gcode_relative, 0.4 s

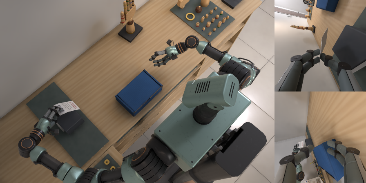R 465 -225 110, 44 77 -46, -31 -36 -88, 36, tips 0 -27 145, 12 26 146, -12 26 146. L 585 340 181, 35 -84 -41, -21 36 -91, 0, tips 0 7 144, 12 -7 146, -12 -6 146. Base. Camera 28 328 1402, 27 -26 -93, -70 -71 -1

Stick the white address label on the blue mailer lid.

T1 G91 G1 X-0.3 Y-0.1 Z0.1 A0.0 B0.0 C0.0 S36.5
T2 G91 G1 X16.9 Y-55.2 Z-27.4 A-0.5 B2.0 C-4.1 S0.0
